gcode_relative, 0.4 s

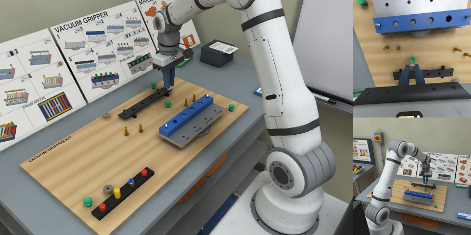R 581 -173 115, 0 0 -100, 0 100 0, 13. Base. Camera -35 549 680, 50 -62 -60, -78 -63 1

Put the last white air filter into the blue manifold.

G91 G1 X-61.7 Y57.5 Z-3.2 A0.0 B0.0 C0.0 S0.2
